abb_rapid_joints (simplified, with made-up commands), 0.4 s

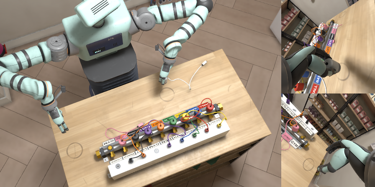R joints 104 101 -72 123 -115 87 -157, 442 -309 275, 0 0 -100, 100 0 0, 53, tips 13 6 104, 20 72 105, 6 72 105. L joints 42 96 -24 144 103 -66 47, 352 219 144, -1 1 -100, -78 63 1, 27, tips 11 -18 104, 20 -57 105, 5 -58 105. Torso joints 255. Base. Camera 974 -88 1572, -38 11 -92, 37 93 -4
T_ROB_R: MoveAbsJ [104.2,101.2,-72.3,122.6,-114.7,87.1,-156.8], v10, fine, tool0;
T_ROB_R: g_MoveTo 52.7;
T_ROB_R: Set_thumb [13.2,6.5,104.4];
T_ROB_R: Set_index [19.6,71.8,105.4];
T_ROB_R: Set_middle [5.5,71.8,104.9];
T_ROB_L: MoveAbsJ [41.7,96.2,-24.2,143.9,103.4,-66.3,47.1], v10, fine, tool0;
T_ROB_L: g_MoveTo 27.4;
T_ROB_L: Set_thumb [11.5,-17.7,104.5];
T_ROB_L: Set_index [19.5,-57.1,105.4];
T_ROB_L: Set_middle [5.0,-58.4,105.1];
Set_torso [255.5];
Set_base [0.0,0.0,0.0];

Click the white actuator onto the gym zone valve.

T_ROB_R: MoveAbsJ [104.4,101.3,-72.2,122.5,-114.6,87.2,-157.0], v10, fine, tool0;
T_ROB_R: g_MoveTo 53.1;
T_ROB_R: Set_thumb [13.0,6.3,104.4];
T_ROB_R: Set_index [19.6,71.9,105.4];
T_ROB_L: MoveAbsJ [36.0,54.7,-3.0,144.0,116.1,-123.5,71.8], v500, fine, tool0;
T_ROB_L: g_MoveTo 12.5;
T_ROB_L: Set_thumb [13.8,-45.7,95.5];
T_ROB_L: Set_index [17.7,-42.8,101.2];
T_ROB_L: Set_middle [4.8,-44.6,99.9];
Set_base [0.0,0.2,0.0];
